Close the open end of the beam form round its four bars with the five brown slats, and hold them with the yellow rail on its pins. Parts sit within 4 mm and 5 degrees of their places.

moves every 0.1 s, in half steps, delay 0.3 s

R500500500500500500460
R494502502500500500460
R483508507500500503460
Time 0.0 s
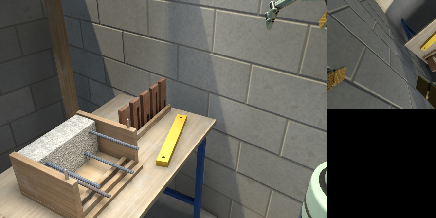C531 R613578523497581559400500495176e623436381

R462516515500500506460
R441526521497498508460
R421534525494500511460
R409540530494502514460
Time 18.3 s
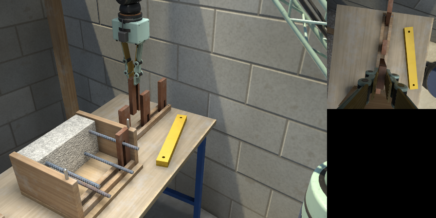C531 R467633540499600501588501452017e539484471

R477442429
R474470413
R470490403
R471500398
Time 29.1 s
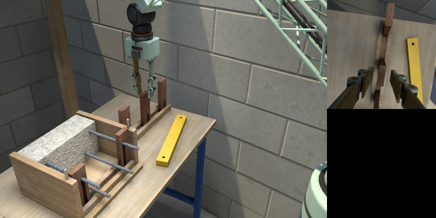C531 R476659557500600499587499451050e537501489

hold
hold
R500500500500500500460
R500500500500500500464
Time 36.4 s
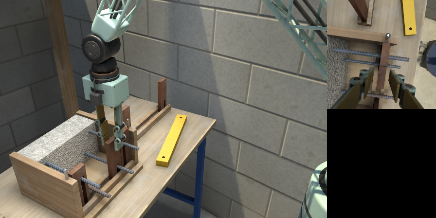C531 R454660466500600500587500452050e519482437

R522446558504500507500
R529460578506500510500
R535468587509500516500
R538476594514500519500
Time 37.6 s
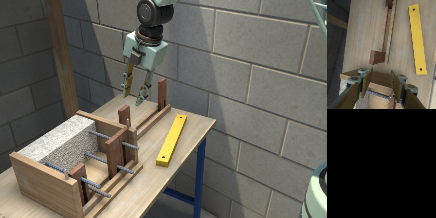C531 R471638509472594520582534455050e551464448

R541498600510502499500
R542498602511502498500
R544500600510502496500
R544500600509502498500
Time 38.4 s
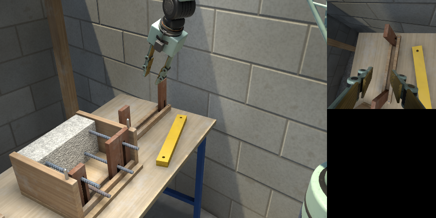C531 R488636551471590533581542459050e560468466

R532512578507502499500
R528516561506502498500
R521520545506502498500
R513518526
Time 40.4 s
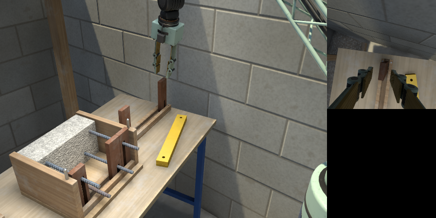C531 R496650590492599514587514452050e554496498

R500540500499500499460
R499530499501500501460
R500516500501500501460
R501506499501500501460
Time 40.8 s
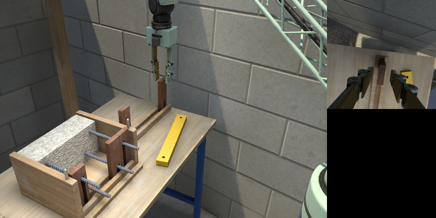C531 R495659591501600499587499451050e549512507

R500502500501500501471
hold
hold
hold
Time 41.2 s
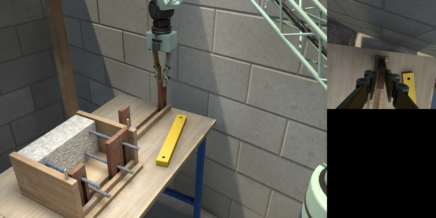C531 R495663591500600500587500451018e548513508

hold
R500488500
R500472500
R500452500
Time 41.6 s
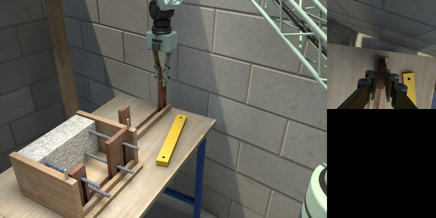C531 R495663591500600500587500451017e548513508

R499440499
R497426487499496499500
R492416475499490499500
R486414457499480499500
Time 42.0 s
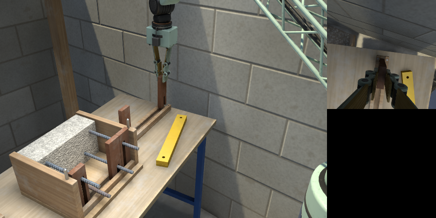C531 R495657591500600500587501451017e549510506

R478420442499470499500
R472428426499458499500
R469436417499446499500
R468446410499438499500
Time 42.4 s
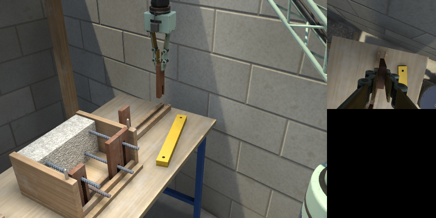C531 R493640586500600500591501459017e551499499

R469452407496432498500
R467458406496430498500
R464462406496430498500
R463466401496432498500
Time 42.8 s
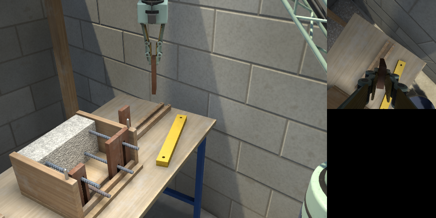C531 R486625566500600502600500503017e551486484

R463470401496432498500
R463474401496430498500
R463476401497430500500
R465478400497430500500
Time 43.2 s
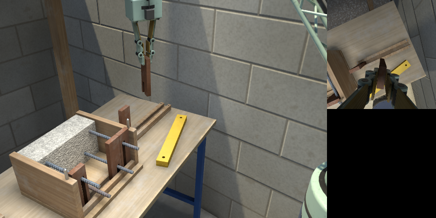C531 R478616545500600502584499554017e550476470

R463480399497430500500
R462482400496430498500
R462484400496432498500
R463484399497432500500
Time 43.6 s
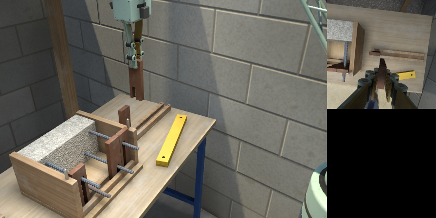C531 R470611523500600502545498589017e549469456

R463486399497430500500
R463486399497430500500
R462490397496430498500
R462492397496432498500
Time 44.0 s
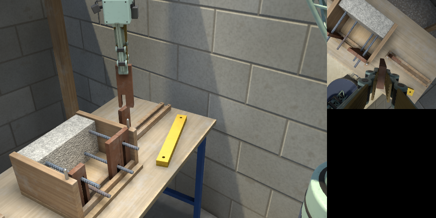C531 R462607501500600502494498600017e547464444

R461492399497432500500
R461494399496436501500
R463498399496446501500
R463504401497458500500
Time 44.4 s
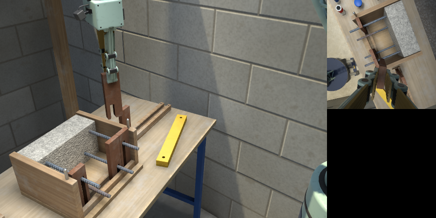C531 R454605478501600502444499583017e545462432

R465510403497466500500
R468518416497478500500
R474526432496490501500
R483532454496496501500
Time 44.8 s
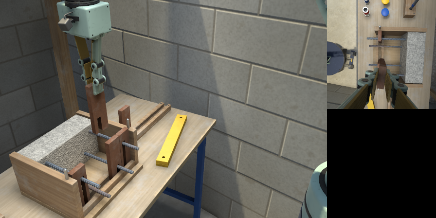C531 R446605456501600502417500555017e542461421

R490534474
R495528488
R499520496
hold
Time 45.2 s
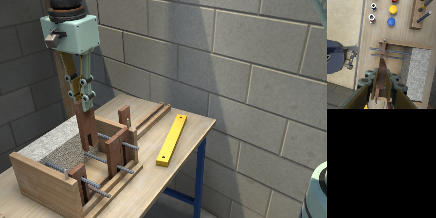C531 R442610443501600502412500548017e537463415

hold
hold
hold
R499512499
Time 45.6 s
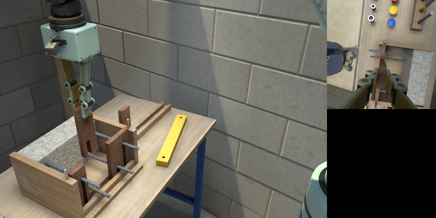C531 R441615442501600501412500548017e535464415

R499524499
R499532499
R499536499500500503500
R499548499500500503500
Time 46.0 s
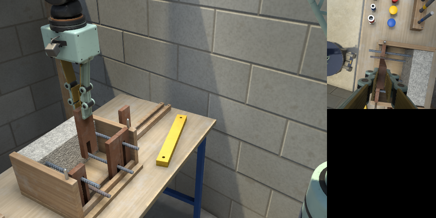C531 R441616442501600500412500548017e534464415

R500562497
R499576499
R497582497
R497578497
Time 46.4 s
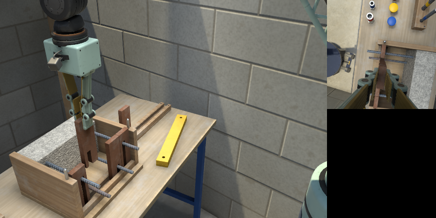C531 R441624441500600500412500548017e530467416

R500566497
R501552499
R501544499
R500540500
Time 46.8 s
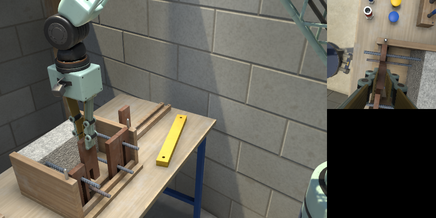C531 R440644441501600500412500548017e521474419

R500540500
R500540500
R500536500
R500524500
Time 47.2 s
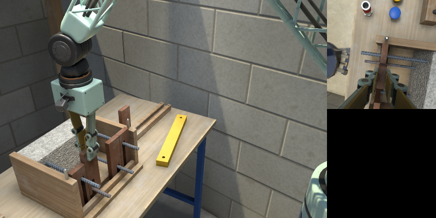C531 R440654440500600500412500548017e516479420

R500516500
R500508500
hold
hold
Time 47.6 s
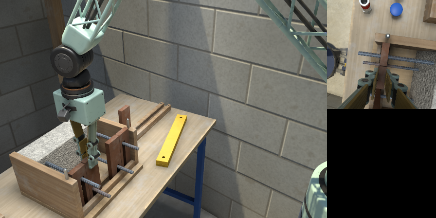C531 R440661440500600500412500548017e512483421

R500500500
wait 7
R500500500500500500510
hold
hold
hold
R500498500500500500523
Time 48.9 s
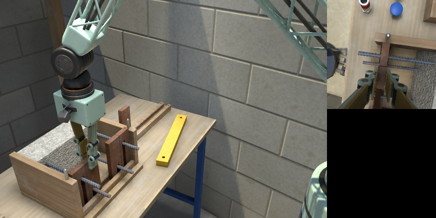C531 R440661440500600500412500548017e511484421

R500488500
R500472500
R500450503
R504436510
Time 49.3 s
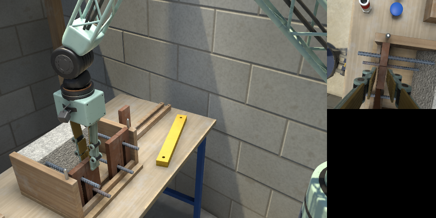C531 R440661440500600500412500548030e511484421

R512436535501500504500
R519446561502500509500
R526460581506500516500
R530472591509500522500
